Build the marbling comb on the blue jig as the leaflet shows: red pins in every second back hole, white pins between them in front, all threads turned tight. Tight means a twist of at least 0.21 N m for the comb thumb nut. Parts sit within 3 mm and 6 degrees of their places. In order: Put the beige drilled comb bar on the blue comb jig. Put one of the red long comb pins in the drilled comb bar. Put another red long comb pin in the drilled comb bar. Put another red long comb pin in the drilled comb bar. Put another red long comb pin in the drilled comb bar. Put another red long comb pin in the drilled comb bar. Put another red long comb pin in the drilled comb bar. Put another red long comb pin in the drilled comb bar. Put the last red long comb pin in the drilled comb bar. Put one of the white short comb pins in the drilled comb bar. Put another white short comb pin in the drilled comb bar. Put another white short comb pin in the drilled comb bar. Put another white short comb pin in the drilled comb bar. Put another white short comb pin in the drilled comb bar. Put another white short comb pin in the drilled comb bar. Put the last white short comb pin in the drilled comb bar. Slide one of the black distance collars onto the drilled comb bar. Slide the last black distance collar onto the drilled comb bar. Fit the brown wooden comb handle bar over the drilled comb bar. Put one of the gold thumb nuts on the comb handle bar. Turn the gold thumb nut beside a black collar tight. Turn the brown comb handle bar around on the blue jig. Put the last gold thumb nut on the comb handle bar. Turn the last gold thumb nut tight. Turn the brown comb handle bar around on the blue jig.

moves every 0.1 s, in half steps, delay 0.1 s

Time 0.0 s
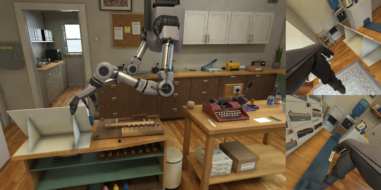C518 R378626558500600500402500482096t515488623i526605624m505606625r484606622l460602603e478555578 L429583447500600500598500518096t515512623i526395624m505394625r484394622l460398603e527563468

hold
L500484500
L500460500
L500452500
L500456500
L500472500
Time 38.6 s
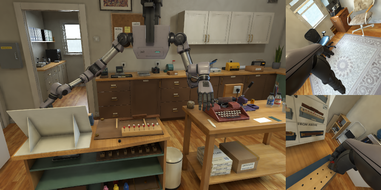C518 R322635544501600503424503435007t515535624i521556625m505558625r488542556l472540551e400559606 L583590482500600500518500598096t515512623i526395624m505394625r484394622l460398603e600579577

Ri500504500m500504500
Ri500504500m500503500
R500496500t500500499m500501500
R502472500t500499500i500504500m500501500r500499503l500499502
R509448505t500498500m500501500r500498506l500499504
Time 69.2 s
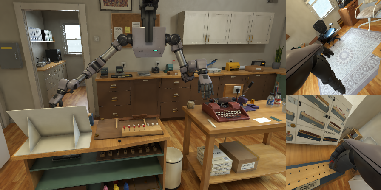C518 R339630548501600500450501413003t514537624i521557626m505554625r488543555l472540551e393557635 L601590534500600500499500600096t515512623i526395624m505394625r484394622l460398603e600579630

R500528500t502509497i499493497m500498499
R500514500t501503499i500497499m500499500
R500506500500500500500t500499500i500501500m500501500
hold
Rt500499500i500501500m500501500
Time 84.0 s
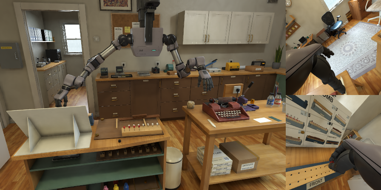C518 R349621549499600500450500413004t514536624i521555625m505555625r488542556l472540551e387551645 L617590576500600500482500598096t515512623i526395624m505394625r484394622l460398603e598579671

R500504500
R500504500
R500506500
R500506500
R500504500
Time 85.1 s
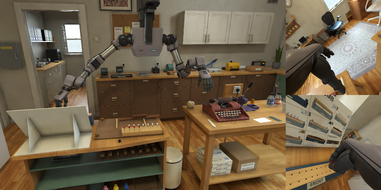C518 R349622549500600500450500413004t514536624i521555625m505555625r488542556l472540551e387551645 L617590576500600500482500598096t515512623i526395624m505394625r484394622l460398603e598579671

R500494500
hold
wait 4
R498502500
R494502501
R496502501
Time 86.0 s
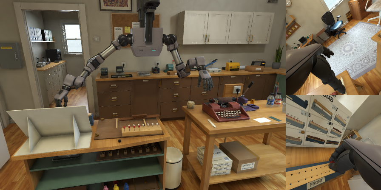C518 R349621549500600500450500413004t514536624i521555625m505555625r488542556l472540551e387551645 L617590576500600500482500598096t515512623i526395624m505394625r484394622l460398603e598579671

R498502498
R500504500
R500504500
R500504500
R500506500
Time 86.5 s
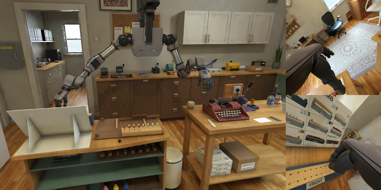C518 R349622549500600500450500413004t514536624i521555625m505555625r488542556l472540551e388551645 L617590576500600500482500598096t515512623i526395624m505394625r484394622l460398603e598579671

hold
R500502500
hold
hold
R500516500
R500532498502500500500
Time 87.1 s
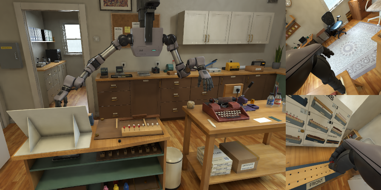C518 R348623549499600500450500413004t514536624i521555625m505555625r488542556l472540551e389553644 L617590576500600500482500598096t515512623i526395624m505394625r484394622l460398603e598579671

R500544498
R499546496502500500500
R500538498504500499500
R502526498t502509497i500494498m500497499
R500514500t501503499i500498499m500499499
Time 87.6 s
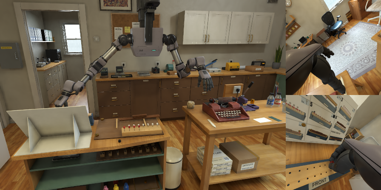C518 R348633549500600502450502413004t514536624i521555625m505555625r488542556l472540551e395558638 L617590576500600500482500598096t515512623i526395624m505394625r484394622l460398603e598579671

R500506500t500499500i500501500m500501500
R500502500
Rt500499500i500501500m500501500
Rt500499500i500501500m500501500
Rt500497500i500503500m500503500
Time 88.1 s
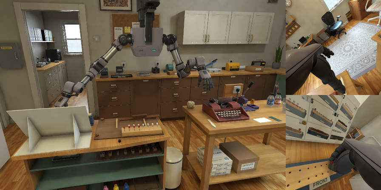C518 R349635549500600503450503413007t514534624i521556626m505557625r488542556l472540551e397559636 L617590576500600500482500598096t515512623i526395624m505394625r484394622l460398603e598579671

Rt500496500i500504500m500504500
Rt500500499i500501500m500501500r500499502l500499501
R500482500t500499500i500504500m500503500r500499505l500499504
R504456499t500499500i500504500m500503500r500499505l501498505
R525444494500494500500r500499506l500498506
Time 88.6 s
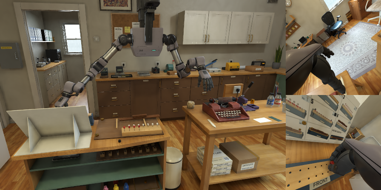C518 R349634549500600503450503413013t514532624i522560625m505560625r488542558l472539553e396559637 L617590576500600500482500598096t515512623i526395624m505394625r484394622l460398603e598579671

R561454488500484500500t501499500r500499505
R590474481500478500500r500499504l500500503
R600490477500476498500
R607498476500474498500r500500501l500500501
R607502476500474498500r500500501
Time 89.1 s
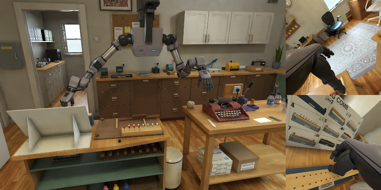C518 R365624545499600503463502407018t515531624i522564626m505563625r489540565l473538559e393557644 L617590576500600500482500598096t515512623i526395624m505394625r484394622l460398603e598579671

R605502476500474498500
R607500476500474498500
R605500476500474498500
R607500476500474498500
R605500474500474500500
